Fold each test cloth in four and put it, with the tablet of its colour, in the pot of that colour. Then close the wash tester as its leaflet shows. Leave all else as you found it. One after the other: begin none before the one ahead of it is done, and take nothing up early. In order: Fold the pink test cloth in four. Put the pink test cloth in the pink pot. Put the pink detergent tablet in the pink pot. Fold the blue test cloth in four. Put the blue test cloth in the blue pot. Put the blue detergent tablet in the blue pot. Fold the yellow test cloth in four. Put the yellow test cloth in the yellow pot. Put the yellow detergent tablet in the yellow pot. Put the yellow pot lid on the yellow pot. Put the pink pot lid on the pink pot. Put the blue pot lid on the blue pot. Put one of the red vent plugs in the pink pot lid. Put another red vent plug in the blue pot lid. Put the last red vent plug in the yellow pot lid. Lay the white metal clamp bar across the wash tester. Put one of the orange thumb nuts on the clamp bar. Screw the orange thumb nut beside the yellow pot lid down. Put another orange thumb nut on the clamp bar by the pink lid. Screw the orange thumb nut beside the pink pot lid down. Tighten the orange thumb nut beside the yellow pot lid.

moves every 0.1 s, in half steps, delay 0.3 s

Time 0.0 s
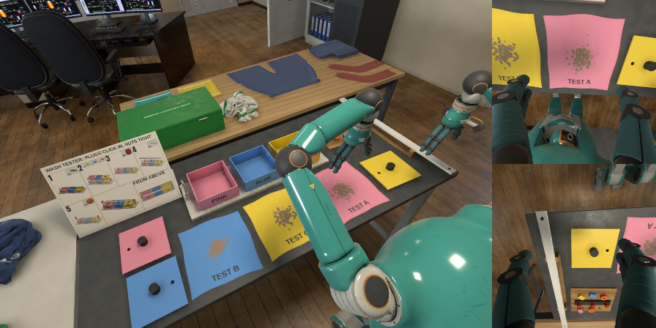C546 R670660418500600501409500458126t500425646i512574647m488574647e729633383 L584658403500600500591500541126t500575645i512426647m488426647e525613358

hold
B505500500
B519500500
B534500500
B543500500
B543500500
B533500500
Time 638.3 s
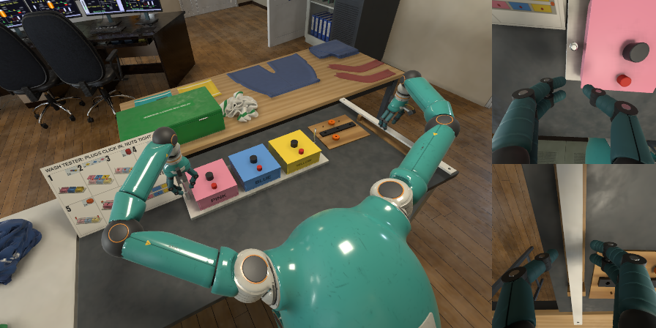C546 R661693490496600507410500457045t500469645i512530646m488530647e656640411 L434672394500600500590500543024t500522646i512480647m488480646e418631324

Ri500501500
R500500500
hold
hold
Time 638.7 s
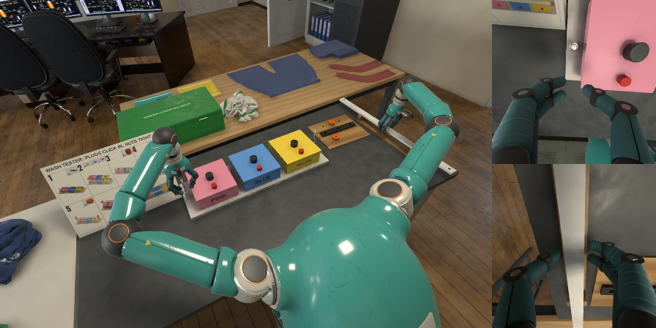C546 R661697490496600508410500457043t500469645i512530647m488530647e657640411 L434671394500600500590500543024t500522646i512480647m488480646e418630324

hold
Rt500504500i500495500m500495500
hold
Rt500504500m500495500
Rt500504500i500496500m500495500
Rt500504500i500496500m500495500
Rt500504500i500496500m500495500
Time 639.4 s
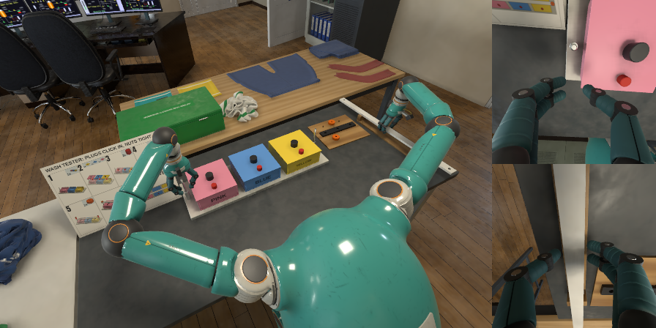C546 R661697490496600508410500457036t500473645i512526646m488526647e657640411 L434671394500600500590500543024t500522646i512480647m488480646e418630324

Rt500504500i500496500m500495500
Rt500501500i500501500m500500499
Rt500510497i500492498m500491497
Rt500522491i500483494m500482493
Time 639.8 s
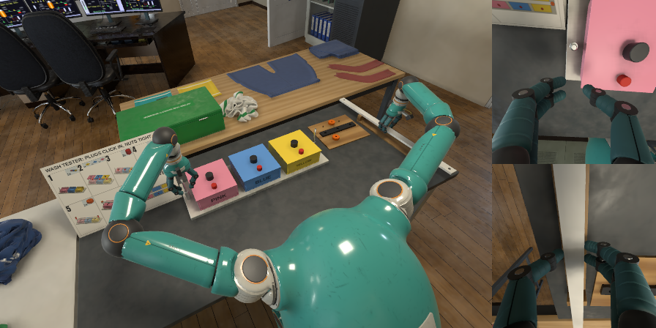C546 R661697490496600508410500457028t500477645i512522647m488522647e657640411 L434672394500600500590500543024t500522646i512480647m488480646e418630324

Rt500530485i500476490m500475490
hold
Ri500476490m500475490
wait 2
R500496500
R500492500
R500488502
R500482500
R500480500
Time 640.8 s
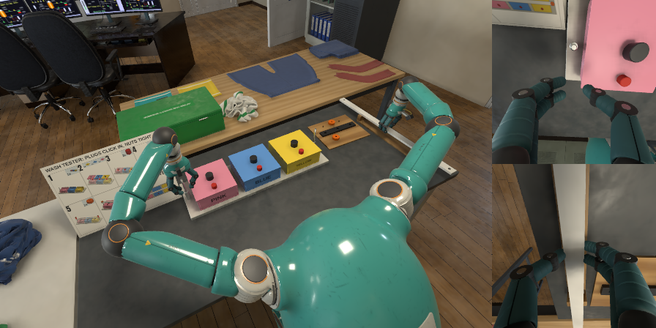C546 R661697490496600507410500457024t500480644i512520646m488520646e657640411 L434672394500600500590500543024t500522646i512480647m488480646e418631324

R500474498
R498474500
R498478500
R498482500
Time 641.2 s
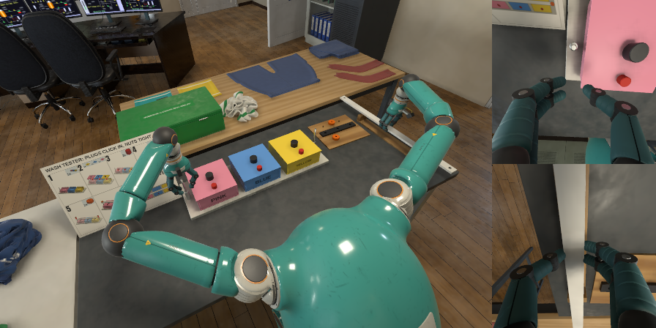C546 R661694490496600508410500457024t500480644i512520646m488520646e656639411 L434671394500600500590500543024t500522646i512480647m488480646e418630324

R500484500
hold
hold
hold
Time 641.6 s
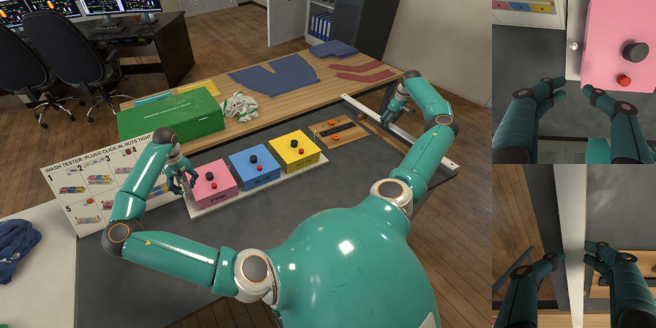C546 R661690490496600508410500457024t500480644i512520646m488520646e656639412 L434671394500600500590500543024t500522646i512480647m488480646e418630324

R498490498
R496482498500502500500
R492470500500504500500
R488460499500504500500
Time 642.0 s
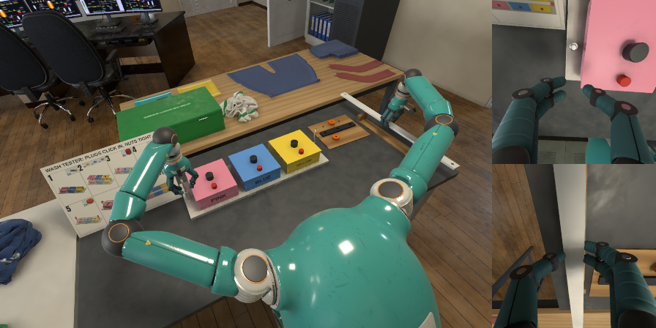C546 R661689490496600508410500457024t500480644i512520646m488520646e656639412 L434672394500600500590500543024t500522646i512480647m488480646e418630324

R482454499500504500500
R478452499500506500500
R472454501500510500500
R468458500500514500500
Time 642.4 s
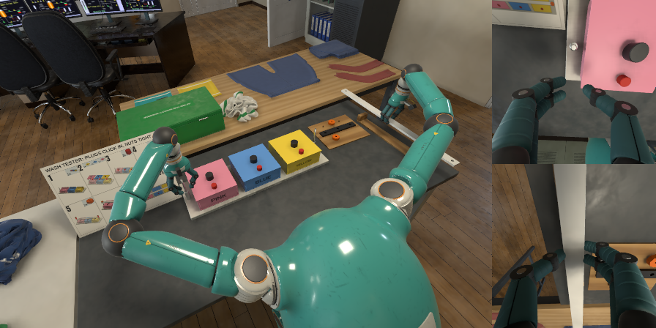C546 R658681490496600508408500460024t500480644i512520646m488520646e655637412 L434672394500600500590500543024t500522646i512480647m488480646e418630324

R462464502500518500500
R456466504500520500500
R450470504500520500500
R450474502500520500500
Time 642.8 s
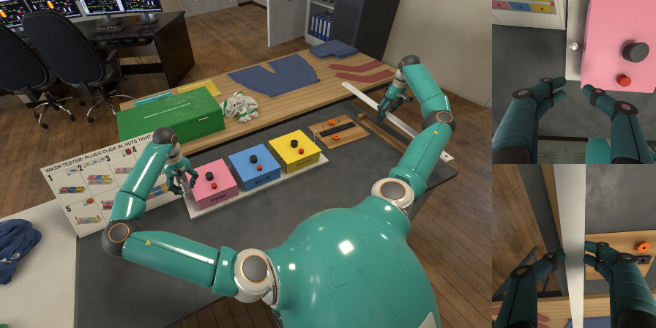C546 R652673491497600508405500469024t500480644i512520646m488520646e653636414 L434671394500600500590500543024t500522646i512480647m488480646e418630324

R452480500500518500500
R454484500500518500500
R454488498500520500500
R454492498500520500500
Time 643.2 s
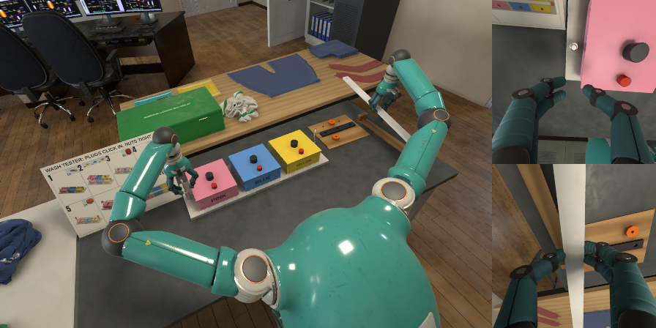C546 R641668491499600509401500484024t500480644i512520646m488520646e650635416 L434672394500600500590500543024t500522646i512480647m488480646e418630324

R456492498500520500500
R458492498500520502500e490492504
R456492496500520502500
R456492494500520500500
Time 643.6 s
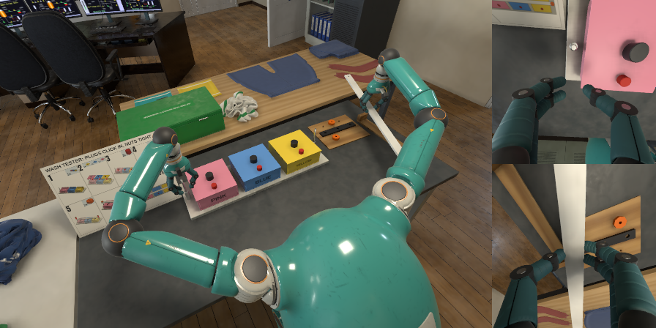C546 R632666491500600509400500499024t500480644i512520646m488520646e648634418 L434672394500600500590500543024t500522646i512480647m488480646e418630324

R456492494500520500500
R456492494500520500500
R456494494500520500500
R456496492500520500500
